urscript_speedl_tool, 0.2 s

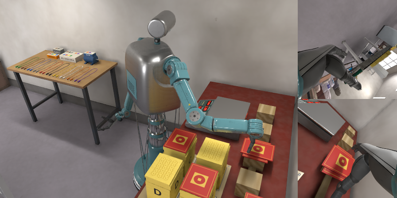R 502 966 989, 3 100 -1, 61 -1 79, 96, tips 15 -37 106, 21 130 107, 4 130 108. L -462 1194 1536, -85 -39 -35, 35 -92 17, 96, tips 15 12 123, 21 -106 124, 4 -106 125. Base. Camera 1933, -4 54 84, 100 7 0

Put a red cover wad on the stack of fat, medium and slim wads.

speedl(in_tool([-0.041, 0.158, 0.119, -0.03, -0.01, -0.45]), a=5) # right
rq_move(0) # right
set_thumb([0.000, 0.000, 0.000]) # right
set_index([0.000, 0.000, 0.000]) # right
set_middle([0.000, 0.000, 0.000]) # right
speedl(in_tool([0.000, 0.000, 0.000, 0.00, 0.00, 0.00]), a=5) # left
rq_move(0) # left
set_thumb([0.000, 0.000, 0.000]) # left
set_index([0.000, 0.000, 0.000]) # left
set_middle([0.000, 0.000, 0.000]) # left
set_base([0.000, 0.000, 0.00])
